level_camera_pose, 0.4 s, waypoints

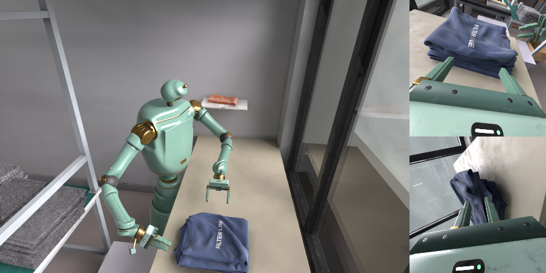R -170 981 761, 88 45 -14, -44 89 9, 32. L 77 957 1042, -11 41 -91, -99 0 12, 105. Base. Camera 1877, 0 47 88, 100 -1 0
R457745440588545486456589509032 L519739511489541409401500512105 B500500500

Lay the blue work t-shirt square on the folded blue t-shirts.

R464747432585552486450586511024
